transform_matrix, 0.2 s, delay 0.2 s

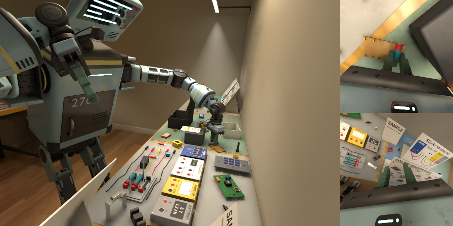R 465 -250 404, 62 1 -79, 62 -61 49, 36. L 526 501 19, 0 0 -100, -83 56 -1, 18. Base. Camera 870 -529 505, -52 81 -29, 83 55 5
right matrix: 0.476 0.625 0.619 0.465 0.792 -0.611 0.008 -0.250 0.383 0.486 -0.785 0.404; gripper: 0.036
left matrix: -0.557 -0.830 0.004 0.526 -0.830 0.557 -0.003 0.501 0.000 -0.005 -1.000 0.019; gripper: 0.018
base: 0.000 0.000 0.000

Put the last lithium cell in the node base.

right matrix: 0.476 0.625 0.619 0.465 0.792 -0.611 0.008 -0.251 0.383 0.486 -0.786 0.404
left matrix: -0.557 -0.831 0.004 0.526 -0.831 0.557 -0.003 0.501 0.001 -0.005 -1.000 0.032; gripper: 0.000
